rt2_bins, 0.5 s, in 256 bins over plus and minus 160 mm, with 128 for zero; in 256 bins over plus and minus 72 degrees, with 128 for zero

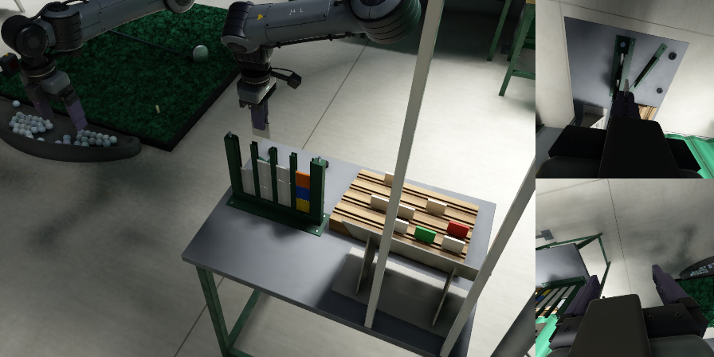R 502 -405 357, 0 0 -100, 0 -100 0, 94. L 277 -9 293, 1 0 -100, -100 0 -1, 5. Base. Camera 1054 428 1022, -61 -34 -72, -43 90 -6

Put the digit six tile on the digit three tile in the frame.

0 128 128 128 128 128 128 0 140 99 125 128 128 128 255 128 128 128
